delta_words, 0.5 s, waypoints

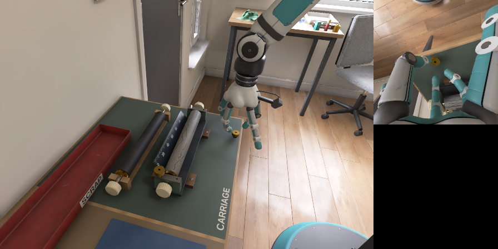R 175 445 580, 0 100 0, -100 0 -4, 41, tips 0 -29 147, 113 -37 129, 17 23 147, -17 23 147, -112 -37 129. Base. Camera 495, 3 61 79, 100 -4 0

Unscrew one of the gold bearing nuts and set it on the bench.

R right 4 down 28 near 1 close 12t500507498i496501504m495495498r504494498l504501503 B500500500
